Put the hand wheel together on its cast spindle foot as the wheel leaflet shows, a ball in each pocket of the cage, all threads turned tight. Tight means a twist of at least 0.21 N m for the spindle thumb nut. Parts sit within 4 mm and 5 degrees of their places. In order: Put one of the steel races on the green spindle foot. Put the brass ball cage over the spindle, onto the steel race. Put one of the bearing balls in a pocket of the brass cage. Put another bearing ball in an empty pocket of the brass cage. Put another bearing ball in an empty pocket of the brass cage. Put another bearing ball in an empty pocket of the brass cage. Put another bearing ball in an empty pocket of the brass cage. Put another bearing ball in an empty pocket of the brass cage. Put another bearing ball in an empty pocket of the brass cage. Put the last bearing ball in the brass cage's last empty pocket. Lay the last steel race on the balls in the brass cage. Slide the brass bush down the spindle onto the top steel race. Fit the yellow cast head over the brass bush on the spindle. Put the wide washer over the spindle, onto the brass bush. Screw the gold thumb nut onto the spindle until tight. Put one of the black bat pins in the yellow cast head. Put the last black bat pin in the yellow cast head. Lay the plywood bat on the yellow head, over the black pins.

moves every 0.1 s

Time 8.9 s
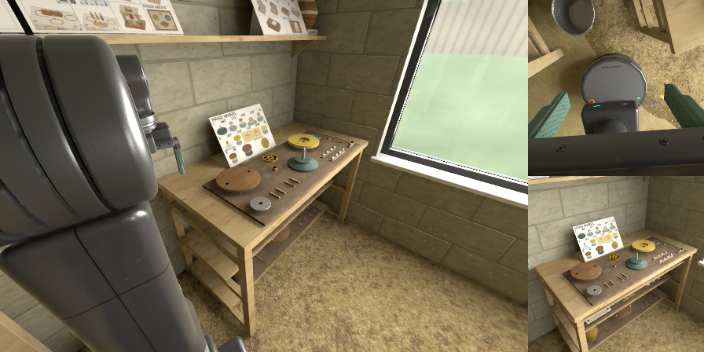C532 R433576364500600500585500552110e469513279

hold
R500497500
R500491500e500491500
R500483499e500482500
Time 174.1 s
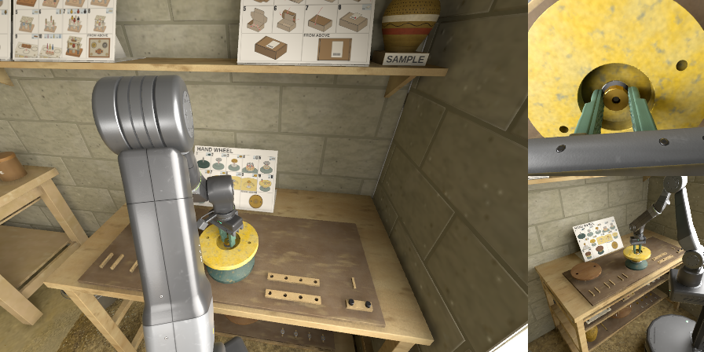C532 R469654381500600500419500559028e462524323

R500499499500510500500
R500499499500508500500
hold
hold
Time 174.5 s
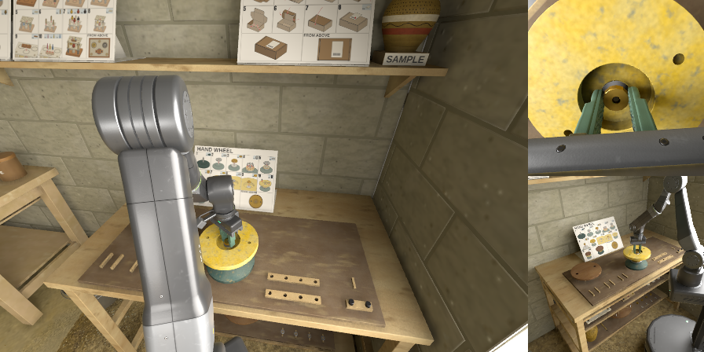C532 R469654381500600500425500566028e462524323

R500499499500519500500
R500499499500538500500
R500499499500545500500
R500499499500546500500
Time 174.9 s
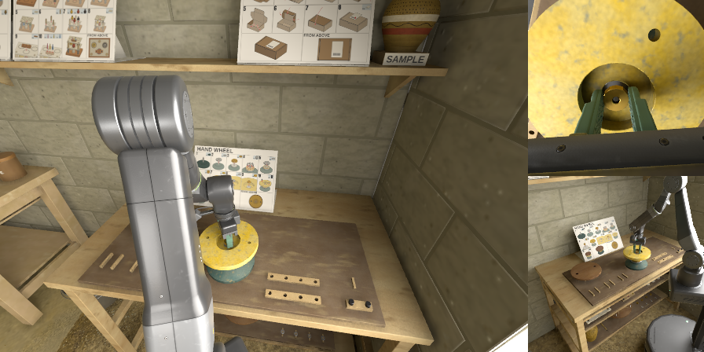C532 R469654381500600500469500595028e462524323

R500499499500546500500
R500500499500545500500
R500500499500545501500
R500500499500546501500
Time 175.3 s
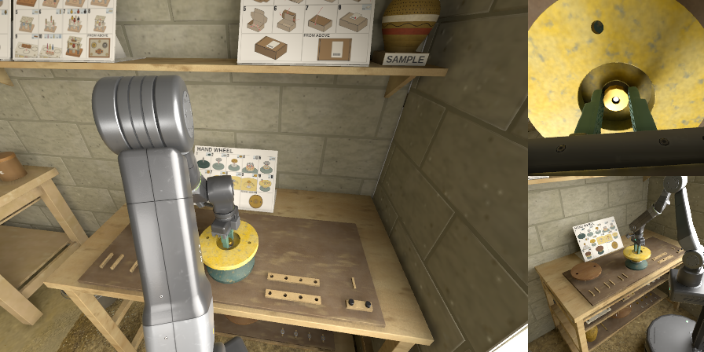C532 R469654381500600500536500593028e462524323

R500500499500546500500
R500500499500546500500
R500500499500546500500
R500500499500545500500
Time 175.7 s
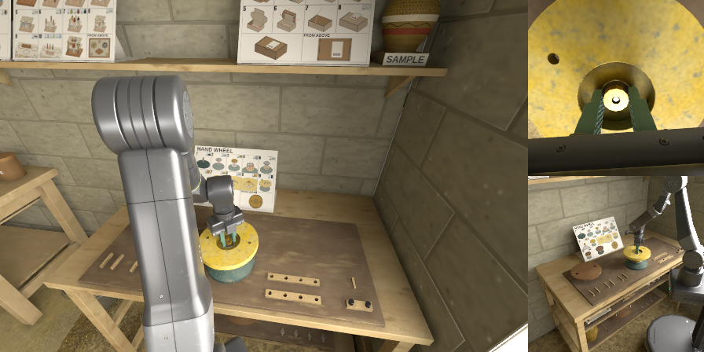C532 R469654381500600501588500548028e462523323

R500500499500545501500
R500500499500546501500
R500500499500547501500
R500500499499547500500
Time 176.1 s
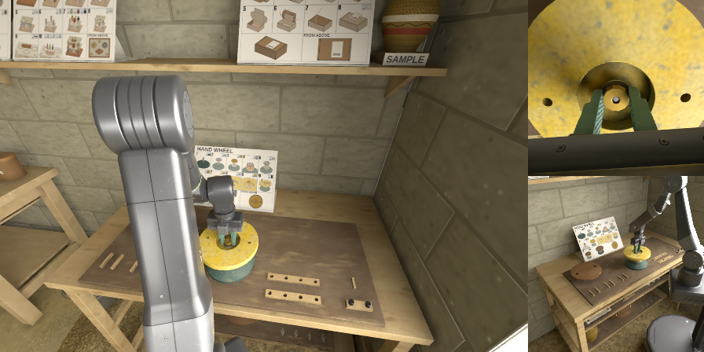C532 R469654381500600500598500481028e462524323

R500500499499546500500
R500499500500545500500
R500499500501546500500
R500499499500494500500
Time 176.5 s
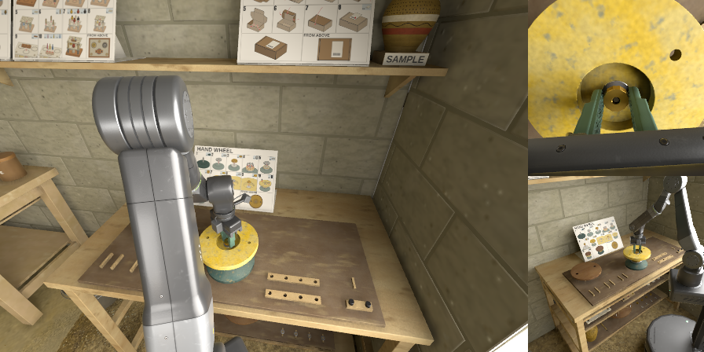C532 R469654381500600500572500430028e462524323

hold
hold
hold
hold
R500500499500506500500
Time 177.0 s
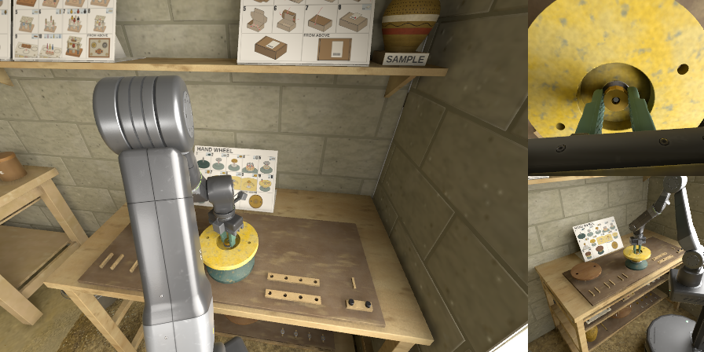C532 R469654381500600500585500447026e462524323

R500500499500511500500
R500500499500510500500
hold
hold
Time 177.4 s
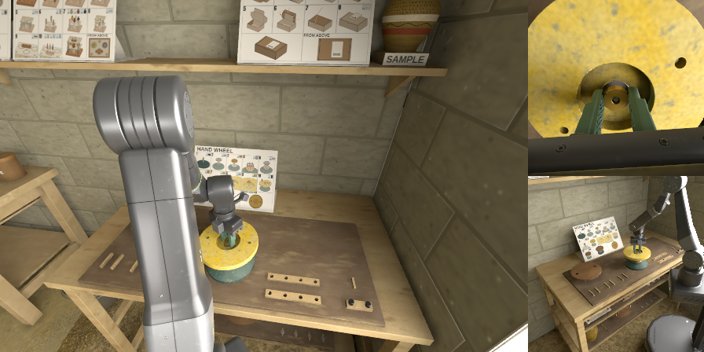C532 R469654381500600500580500440027e462524323

R500499499500501500510
R500499499500501500509
hold
hold
hold
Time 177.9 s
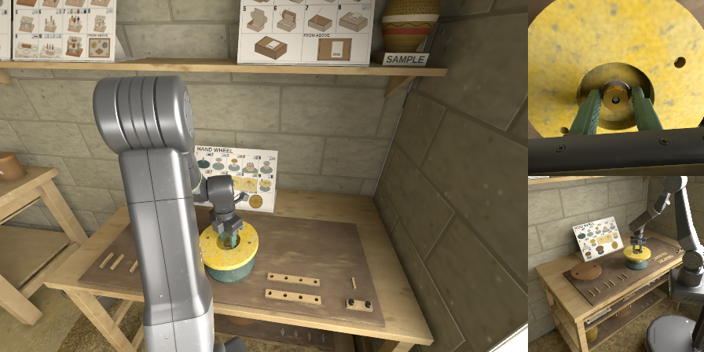C532 R469654381500600500579500439036e462524323

hold
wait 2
R501489498
R504479497
R514479493501498500500
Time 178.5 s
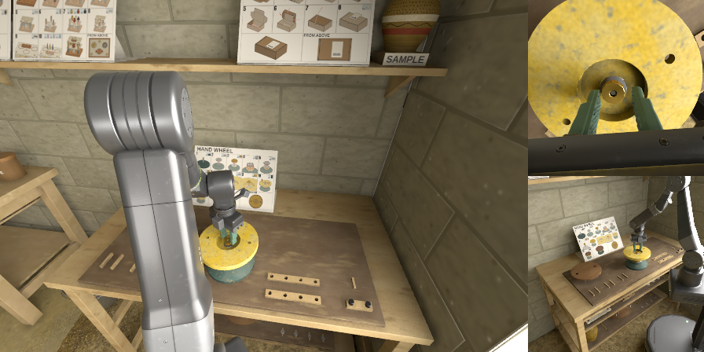C532 R470649380500600500580500439036e463522319

R526485488500496500500
R539492483500495500500
R547497479500493500497
R551500477500493500500
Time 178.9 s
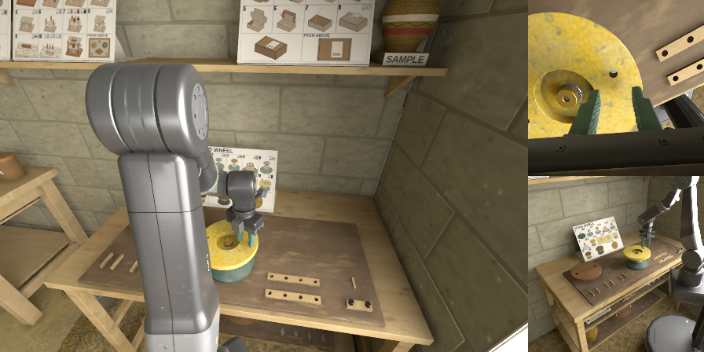C532 R488646373499600500585501447036e470519313

R551501478500493499500
R551503478500492499500
R550506478500492499500
R550511478500493499500
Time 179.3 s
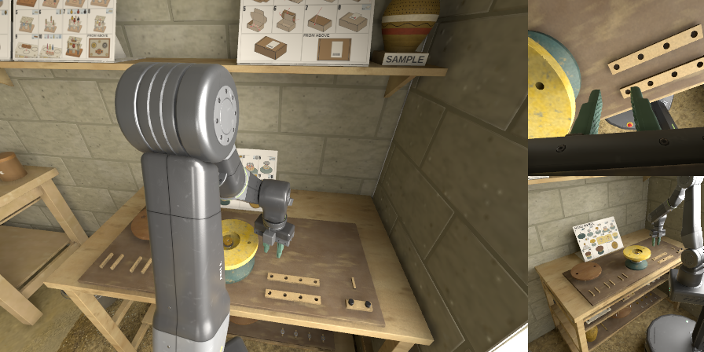C532 R510648364499600501590501457033e478519311

R549514478500493499497
R549515479499492499500
R549516479499492499500
R549516479500493499500
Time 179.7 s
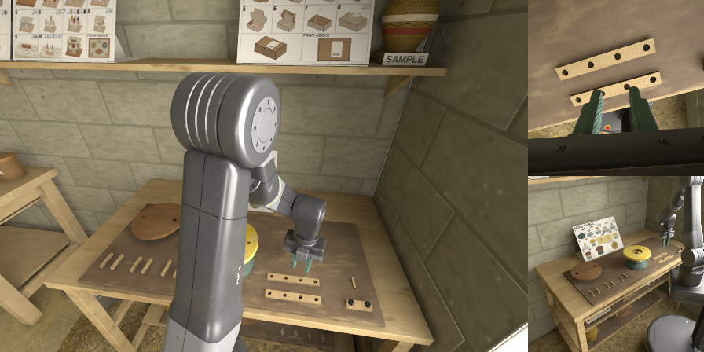C532 R531655355499600500594501467030e490522315

R549516479500493499500
R549516478500493498500
R549516479500492498500
R548516479500492499500
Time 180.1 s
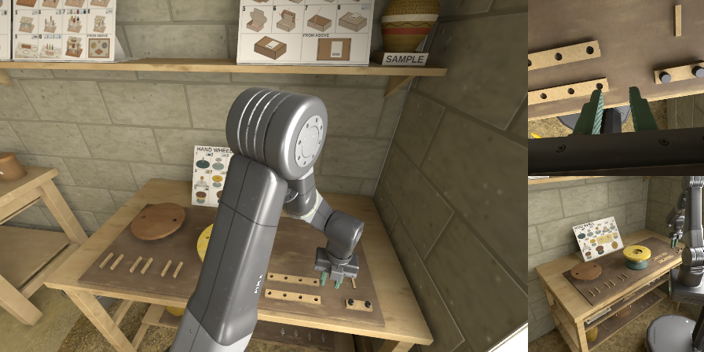C532 R552661346499600500598501478030e504527318

R546515480500493499500
R537512484500495499500
R526509489500496499500
R513504494
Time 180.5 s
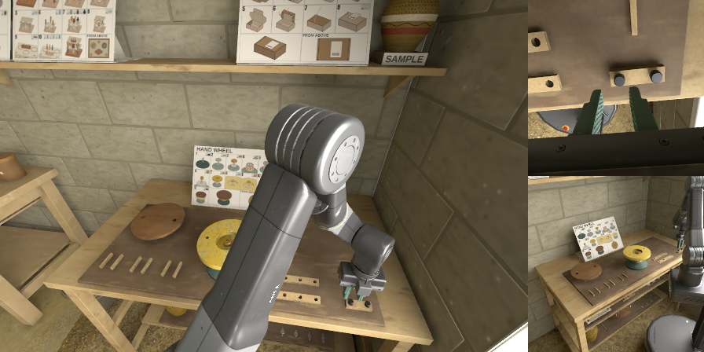C532 R566666340499600501599501485030e516532318

R504501498
hold
hold
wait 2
R498500501
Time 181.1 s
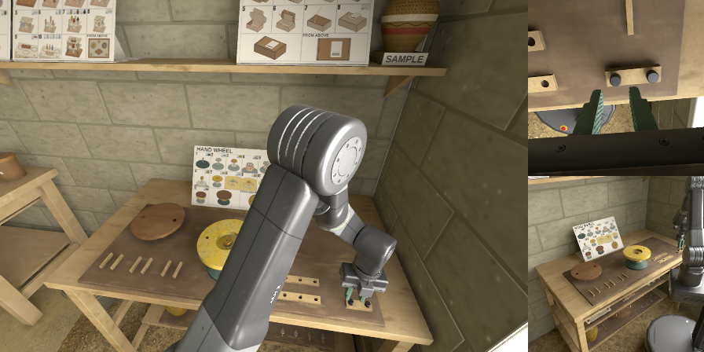C532 R567666340500600501599500485030e517533318

hold
hold
hold
R500506502
R500513503499499500500
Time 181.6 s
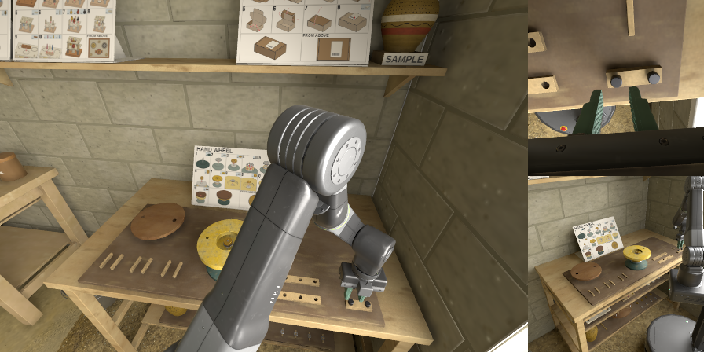C532 R567667340500600501599500485030e517533319

R500516503
R500516501
R499514500
R499510500
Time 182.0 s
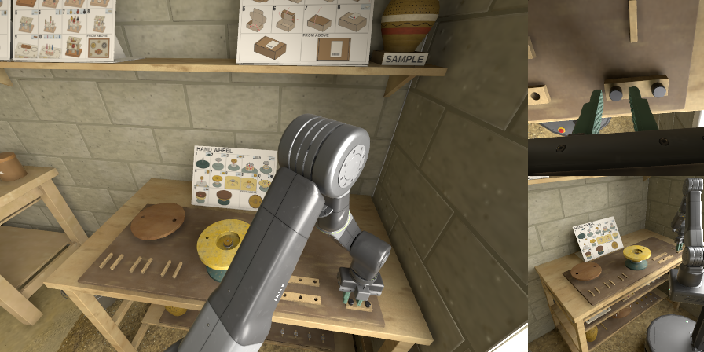C532 R567675341500600500599500486030e521537323

hold
hold
R499499500500500500479
hold
hold
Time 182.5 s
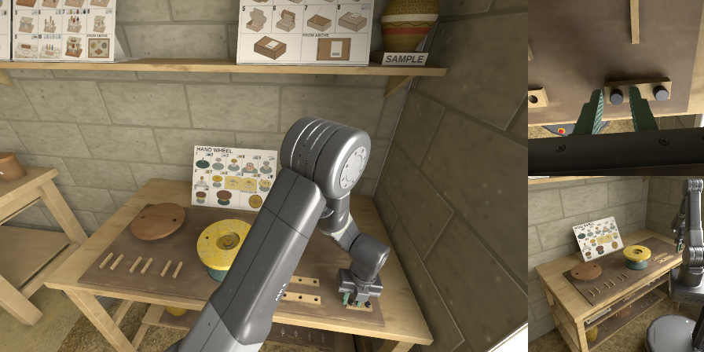C532 R567676341500600500599500486030e522538323

hold
hold
R499500499
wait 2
R499490500
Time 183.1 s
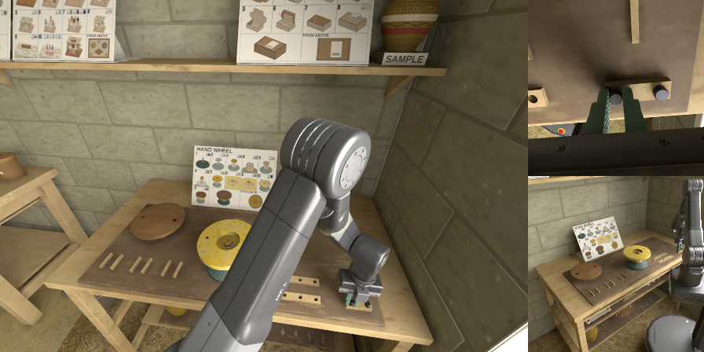C532 R567676341500600500599500486015e522538323

R496480501
R485477506
R473479512
R463481518
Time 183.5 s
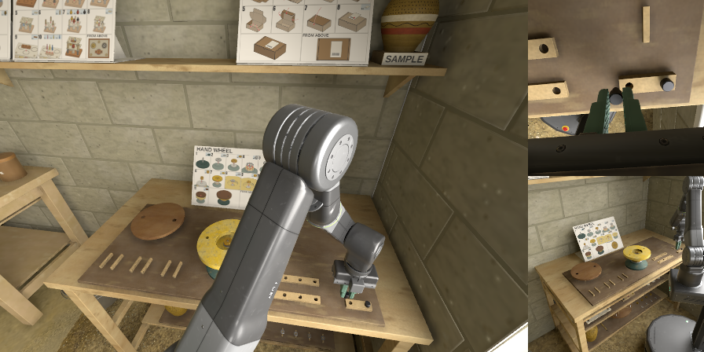C532 R561667344500600500599500486015e514532321

R457483520
R455483521
R454483521
R454483521
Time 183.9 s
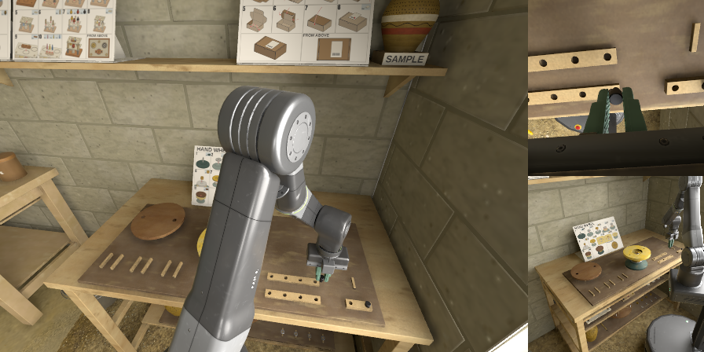C532 R542660353500600499599499486015e499526320

R455483521
R455483521
R455483521
R454483521
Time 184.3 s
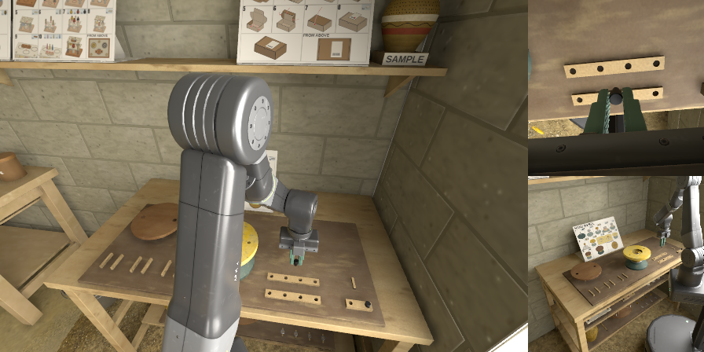C532 R523653362501600499599499486015e486522317

R454483521
R454484521
R455484521
R455486522501500501500
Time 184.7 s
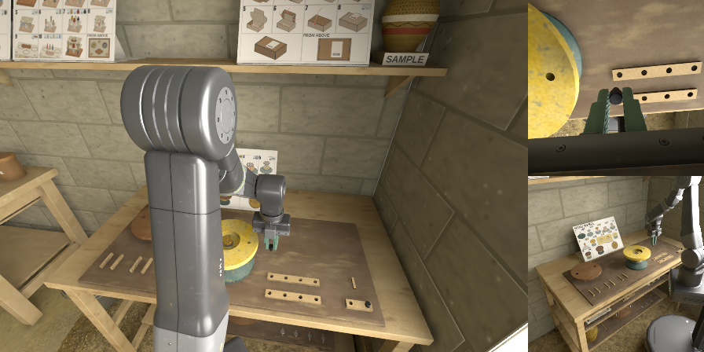C532 R503646371501600499599499486015e476520314

R456489521
R464493516
R475496511
R487498506
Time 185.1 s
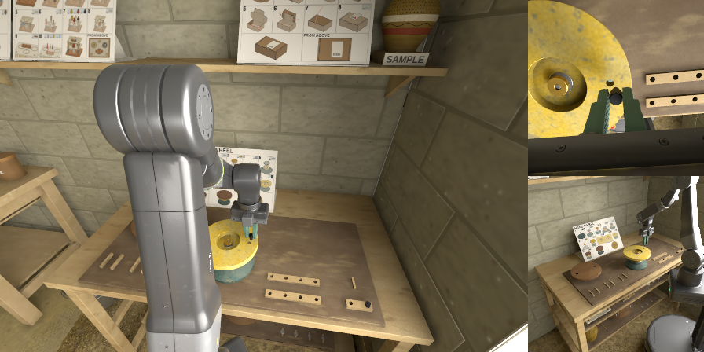C532 R488642378500600500599500486015e471519314

hold
hold
hold
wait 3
R501499499
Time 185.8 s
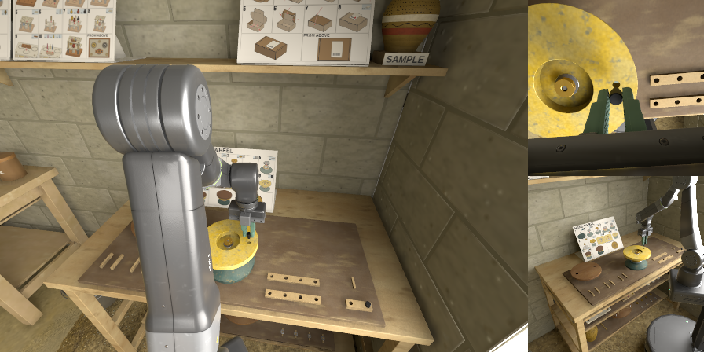C532 R487642379500600500599500486015e471520314

hold
hold
R499500499
R499501499
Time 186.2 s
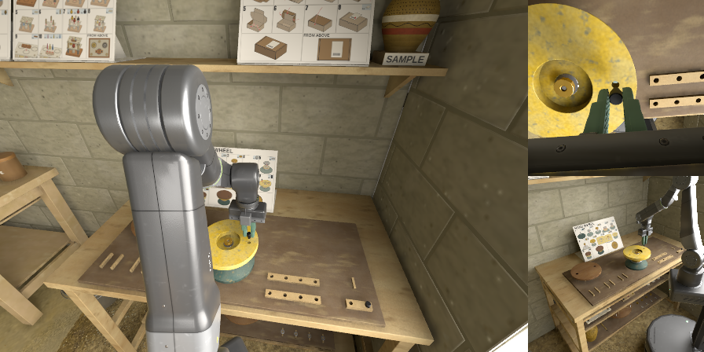C532 R487642379500600500599500486015e471520314

R499506498
R499511498
R499512498
R499509498
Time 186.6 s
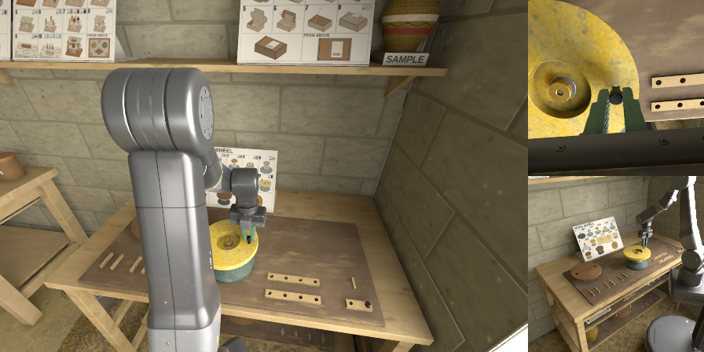C532 R487647378500600500599500486015e471521316

R499506499
R499505499
R500507499
R500508499
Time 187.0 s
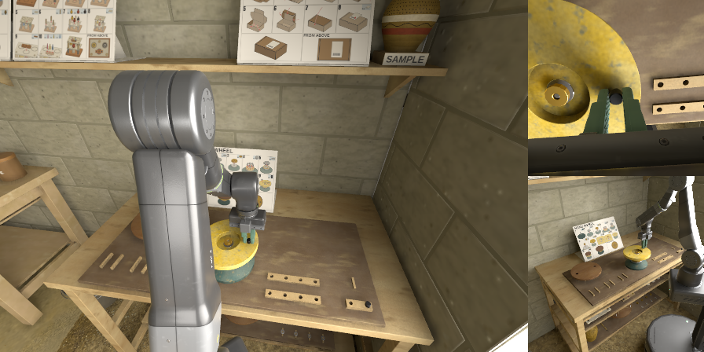C532 R487650378500600500599500486015e470522319

R500505499
hold
hold
R499500499
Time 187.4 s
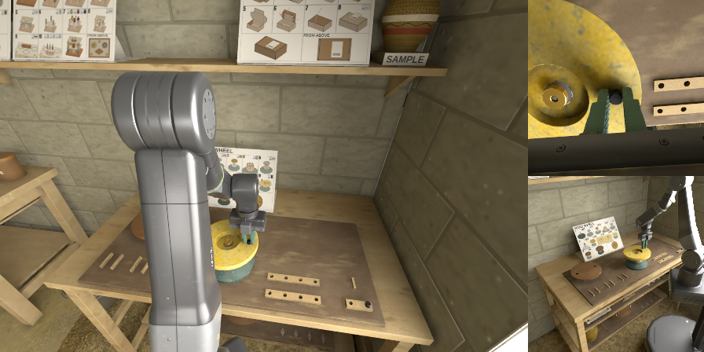C532 R487651378500600500599500486015e471522320

R499500499500500500510
R499500499500500500508
hold
R500500499
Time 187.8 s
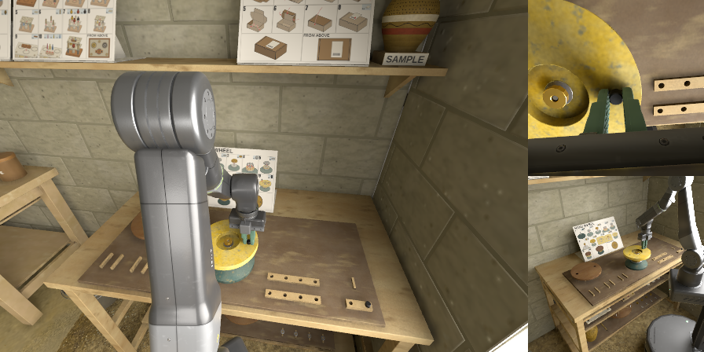C532 R487651378500600500599500486022e470522320

hold
hold
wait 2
R501489499
R504480497
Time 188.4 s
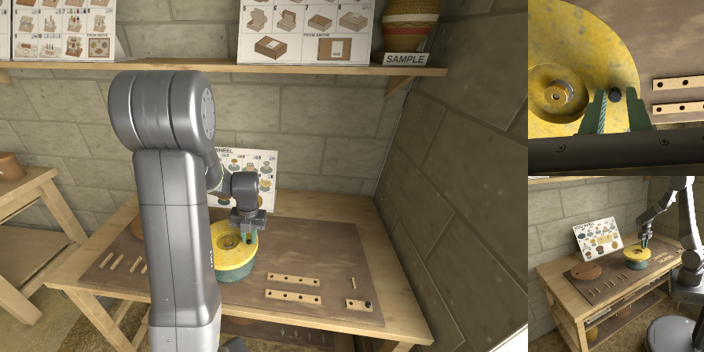C532 R487648378500600500599500486023e471521319

R514480493
R525486489500500500503
R536495484
R544503480500500500504
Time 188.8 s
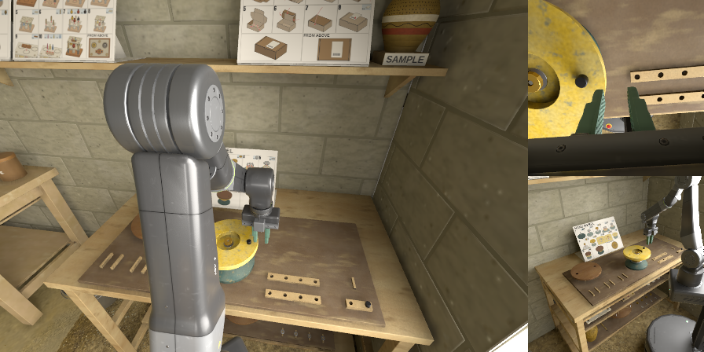C532 R500644373499600500599501486027e474519313

R547508479
R547511479
R546513479
R546514479
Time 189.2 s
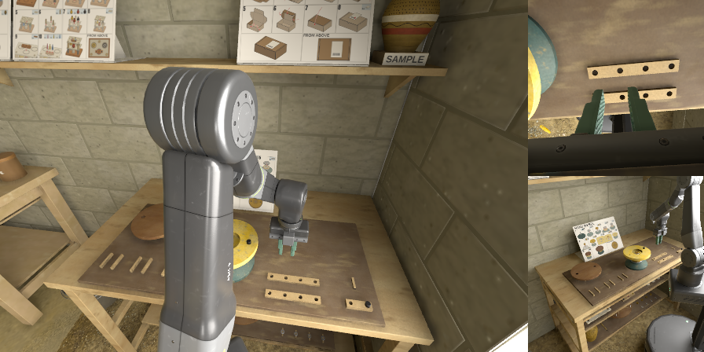C532 R520649364499600500599501486027e483520314

R546514479500500499503
R546514479
R546513480
R547513480
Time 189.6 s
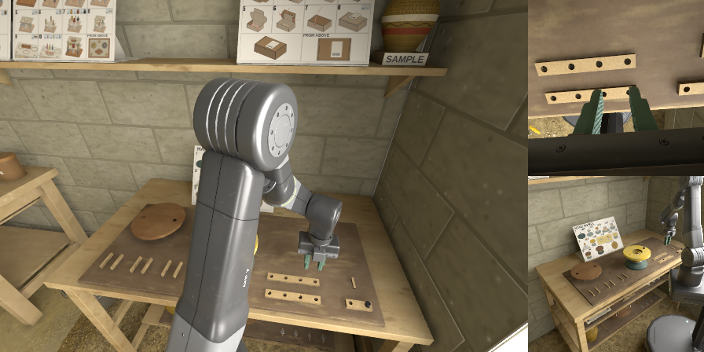C532 R541655356499600501599501486030e495524317

R546514479
R546514479
R546513480
R547513480
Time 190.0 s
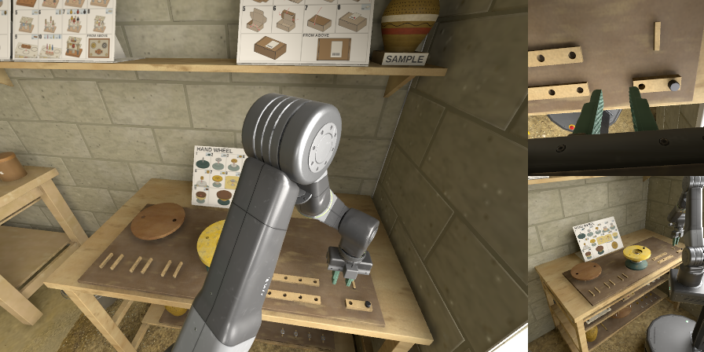C532 R561661347499600501599501486030e509529318

R546513480
R543513481
R534510485
R523506490
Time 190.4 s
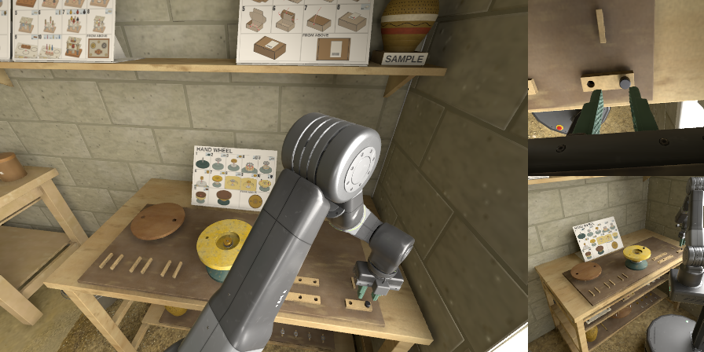C532 R578666340499600500599501486030e522535318

R511503495
hold
hold
hold
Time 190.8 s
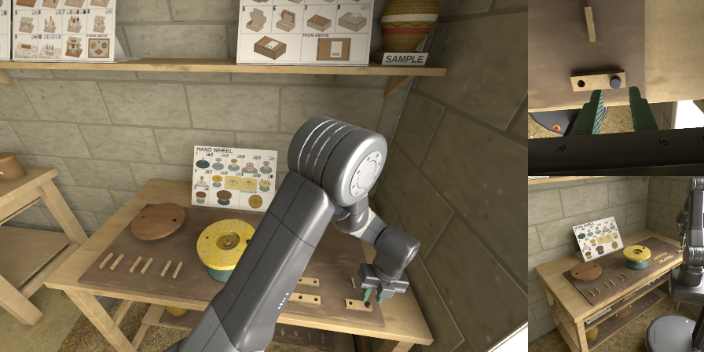C532 R580666339499600500599501486030e524537318

R499499500500500499500
R499500500
R499506501
R499513502
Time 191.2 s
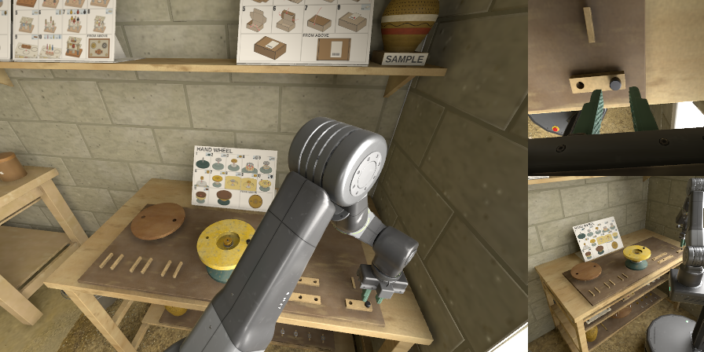C532 R580668339500600500599500486030e524537318

R499517501499499500500
R499517500
R499514500
R499510500
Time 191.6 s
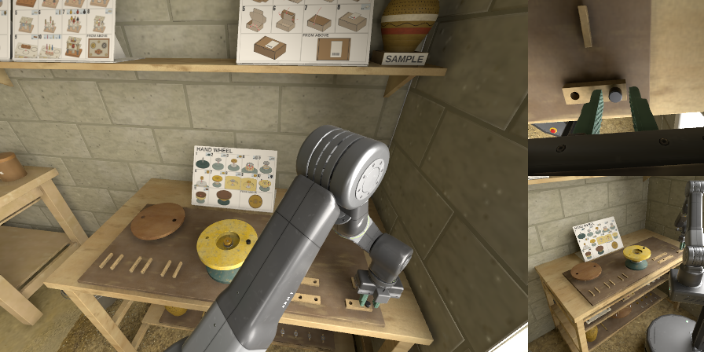C532 R580675340500600499599500487030e528541321

hold
hold
R499500500500500500479
hold
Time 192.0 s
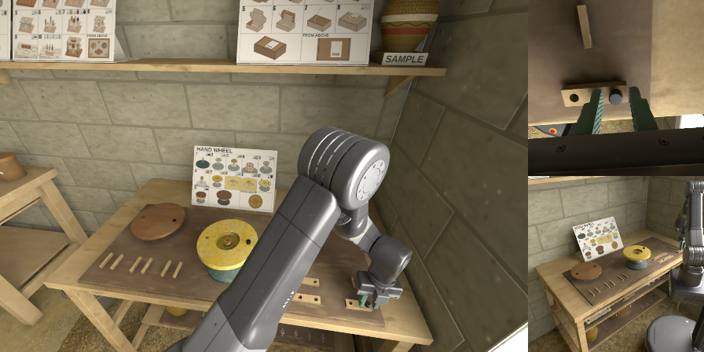C532 R580676340500600499599500487030e528542322

hold
R499499499
hold
hold
hold
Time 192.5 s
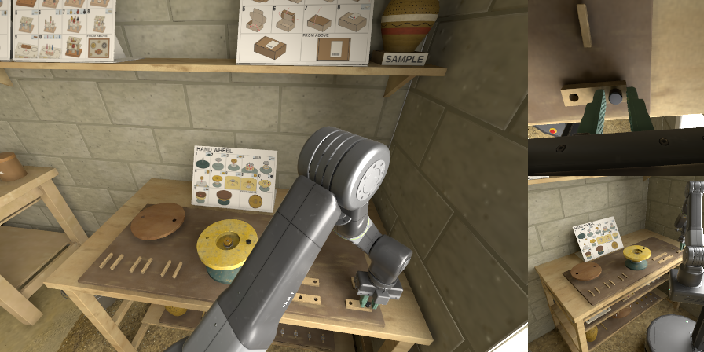C532 R580676339500600499599500487015e528542322

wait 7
R498499500
hold
hold
hold
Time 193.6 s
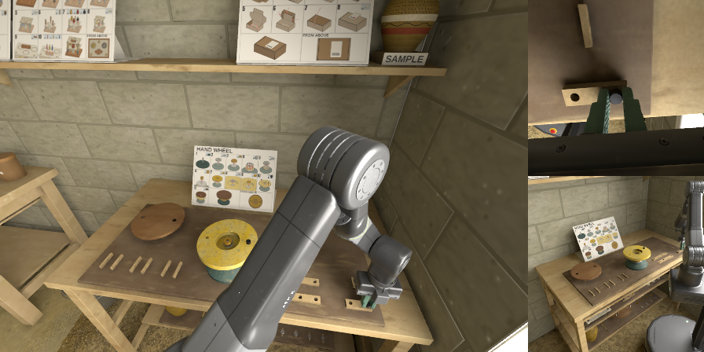C532 R579676339500600499599500487015e528542322

R498489501
R495479502
R484477505
R471480510
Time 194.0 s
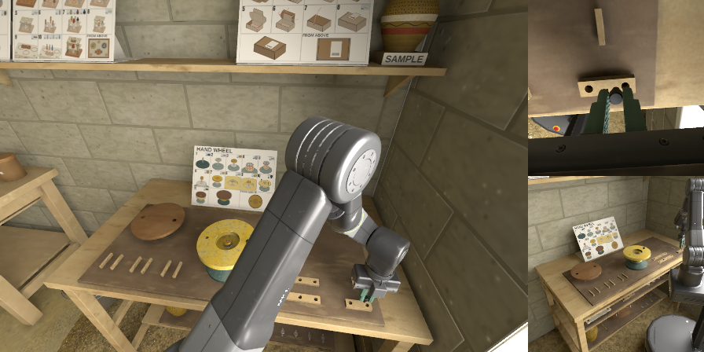C532 R575668341500600500599500487015e523537320

R460482514
R454484516
R451485516
R451485516501500500500
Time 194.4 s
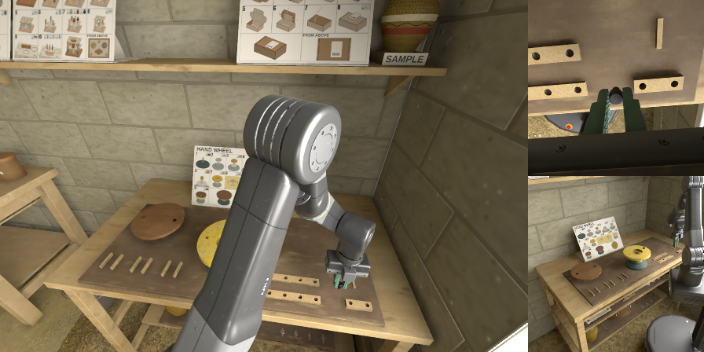C532 R555661348501600499599499487015e509530319

R451485517
R451485517
R451485516
R451485516
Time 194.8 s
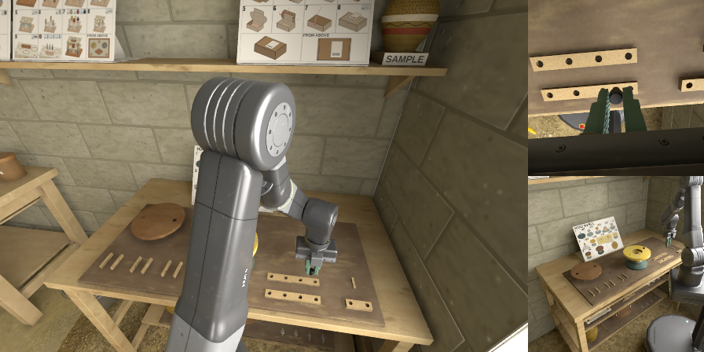C532 R534655355501600500599499487015e494524317

R451485517
R451485517
R451485517
R451485516
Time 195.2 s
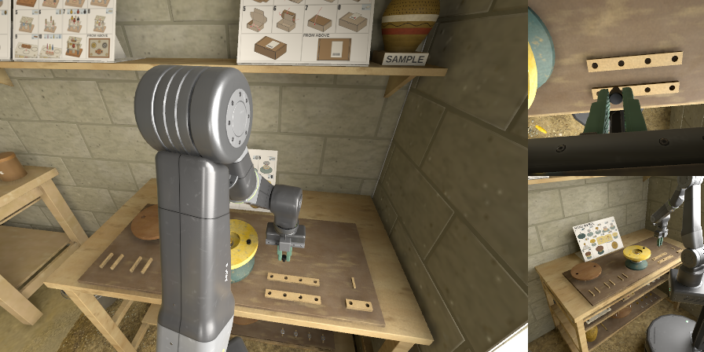C532 R513649362501600500599499487015e482520312

R451484516
R451485517
R450486517
R450488517
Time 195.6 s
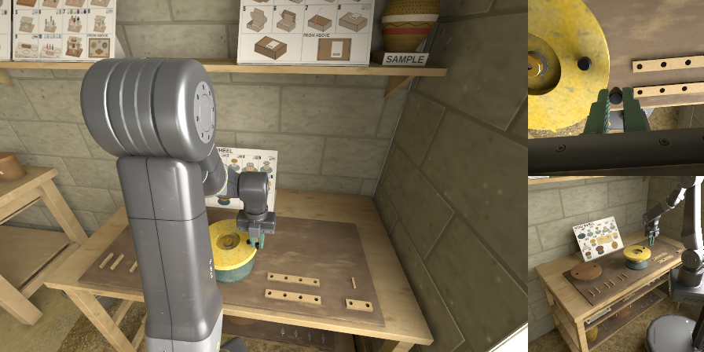C532 R492643369501600500599499487015e473518308

R450493517
R450498518
R449500518
R449501518
